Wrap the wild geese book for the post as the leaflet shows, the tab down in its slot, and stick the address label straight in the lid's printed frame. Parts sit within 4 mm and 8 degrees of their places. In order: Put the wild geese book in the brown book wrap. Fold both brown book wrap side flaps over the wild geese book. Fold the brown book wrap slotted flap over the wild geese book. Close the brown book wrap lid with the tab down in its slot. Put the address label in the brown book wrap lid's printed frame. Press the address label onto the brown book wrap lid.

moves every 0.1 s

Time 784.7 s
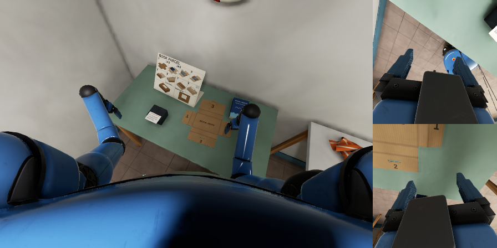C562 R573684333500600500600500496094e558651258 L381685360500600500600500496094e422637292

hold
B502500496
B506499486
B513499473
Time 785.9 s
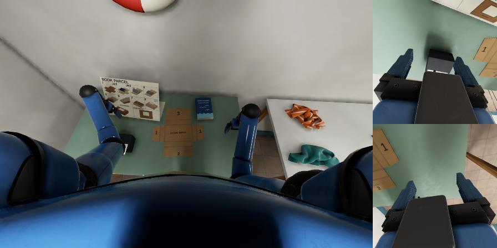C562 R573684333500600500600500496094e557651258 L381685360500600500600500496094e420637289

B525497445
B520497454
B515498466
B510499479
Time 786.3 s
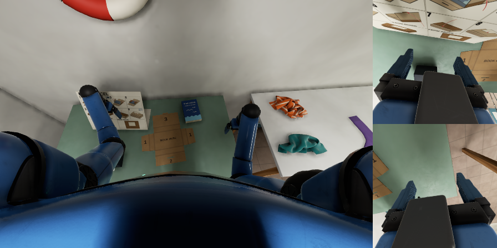C562 R573685332500600500600500496094e557651257 L381685360500600500600500496094e421637290

hold
hold
hold
hold
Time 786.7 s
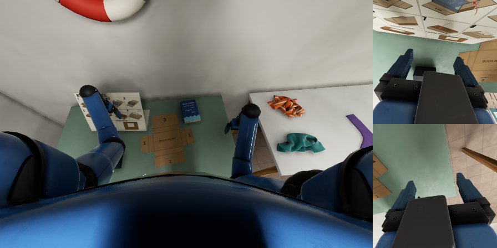C562 R574684333500600500600500496094e558651259 L381684360500600500600500496094e422637293

hold
L501500501
hold
hold
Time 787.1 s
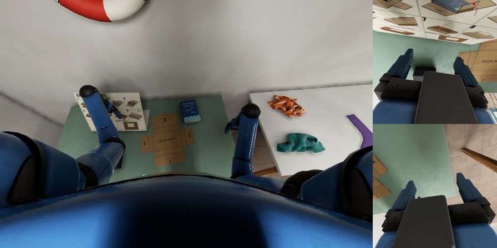C562 R573685333500600500600500496094e558651258 L381685360500600500600500496094e422637292

hold
R498499502501500500460 L503499499500500500460
R489498520503498501460 L521499500500499499460
R479498539505496503460 L541498502500497498460
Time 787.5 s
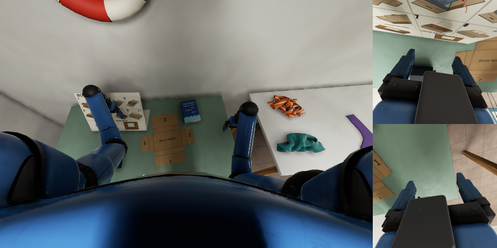C562 R570684339499600503600501498094e558650261 L388684361501600500600499497080e424638292

R475497547506495504500 L549498503500497498460
R474497547507495504460 L550498503500497498460
R474496547508495504460 L549498503500497498460
R473496546508495504460 L549498504500497498460
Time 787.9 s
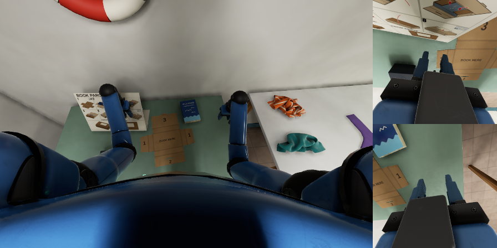C562 R558683360492599513600507506039e557647274 L410683362503600500600497502022e433642288

R473496546508495503460 L548498507500497497471
R473495547508494504468 L547498509500497497500
R474495547507494504500 L547498512500497498500
R475496547507495504500 L548497515500497498500
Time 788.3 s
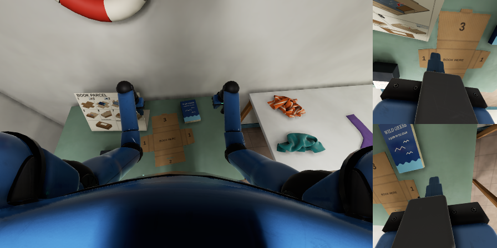C562 R547681381486597522598511515000e556641288 L431682367506600501600494507000e440643289

R474496547508495504500 L547497516500497497500
R474496547508495503500 L546498516501497497500
R473495546508495503500 L545497517501497497500
R475495543507496504500 L545497518500497497500
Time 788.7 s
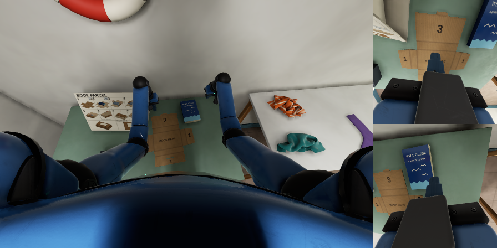C562 R535680401479593531596514524000e552632302 L452681374510599501599490512000e446640294

R485497526505497503500 L544497522500497498500
L542497524501496498500
R501500500501500500500 L541497526501496497500
L541497527500497497500
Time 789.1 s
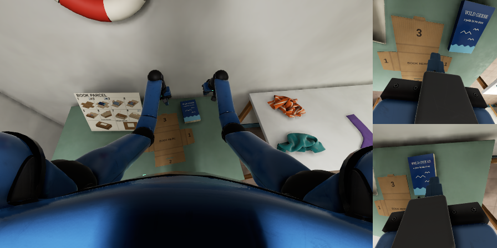C562 R532679405477592533595515526000e551629306 L469681384513599502598487517000e453634303

L540496528501497498500
L536496527501497498500
L522498516
L506499505
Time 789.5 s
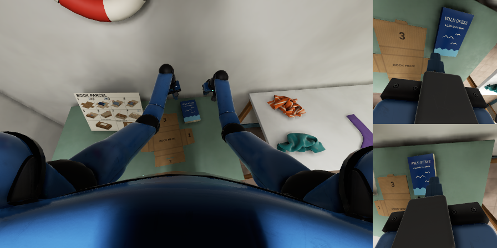C562 R532679405477591533595515526000e551629306 L484680394515599503597485521000e459624314

hold
hold
hold
R500499500
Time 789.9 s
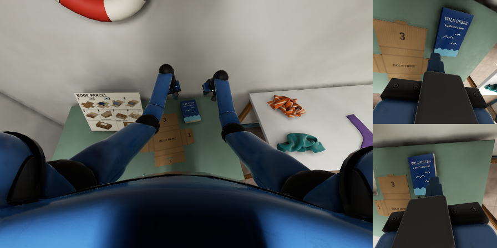C562 R532679406477591533595515526000e551629306 L483679394515599503597485520000e460624314

hold
R500499501
hold
hold
hold
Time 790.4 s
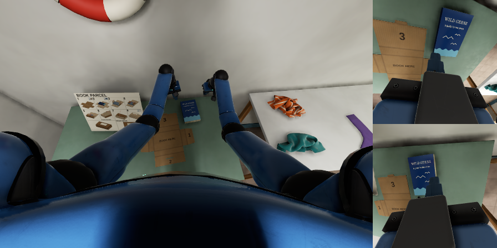C562 R532679406477591533595515526000e551628306 L483680394515599503597485520000e460624314

R500501499 L500501500
R501506500e500506500 L500506500e500506500
R501513500e500513501 L500512500e500514500
R500518500e500518500 L500518500e500519500
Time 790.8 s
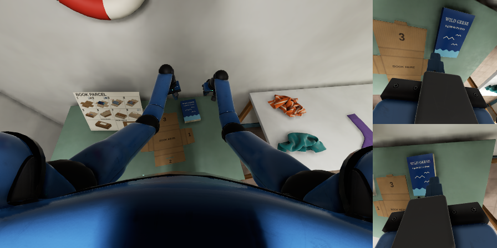C562 R532679406477592533595515526000e551628307 L483680394515599503597485520000e460624314

R500523500e500520500 L500523500e500520500
R500524500e500520500 L500524500e500520500
R500522500e500520500 L500523499e500520500
R500520500e500519500 L500520499e500520500
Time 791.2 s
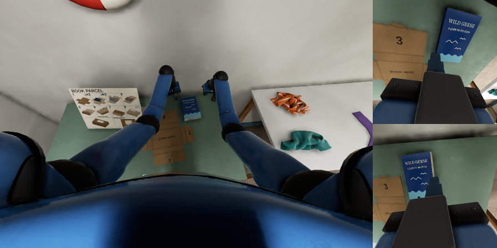C562 R533681406477592533595515526000e551628306 L483682394515599503597485520000e460624314

R500518499e500519500 L500517500e500520500
R500517499e500519500 L500517500e500520500
R500519500e500519500 L500519500e500520500
R500519500e500519501 L500519500e500520500
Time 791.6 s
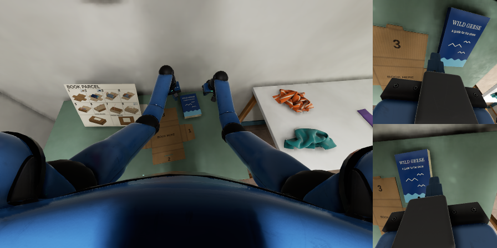C562 R532681406477591533595515526000e551629306 L483681394515599503597485520000e459624314

R500519500e500520500 L500519500e500520500
R500519500e500520500 L500519500e500520500
R500519499e500520500 L500519500e500520500
R500519499e500520500 L500519499e500520500
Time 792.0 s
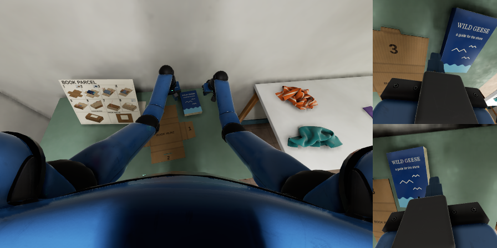C562 R532681406477592533595515526000e551629306 L483681394515599503597485520000e460624314

R500517500e500519501 L500517499e500520500
R500512500e500518501 L500512500e500519500
hold
hold
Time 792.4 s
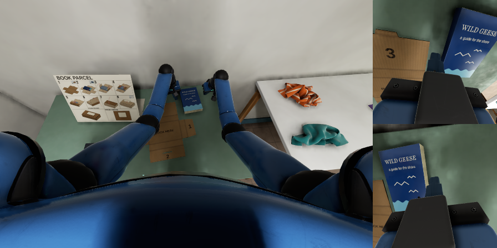C562 R532679405477592533595515526000e551628306 L483679394515599503597485520000e460624314

hold
hold
hold
R497520499 L503520501
